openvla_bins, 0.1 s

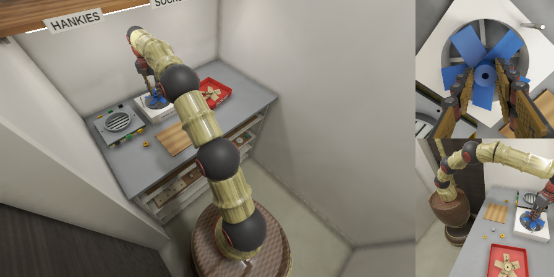R -285 -253 929, 2 60 80, 99 8 -8, 31. Base. Camera 1512, 0 -60 -80

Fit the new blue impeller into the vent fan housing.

128 129 129 130 129 127 44 128 128 128
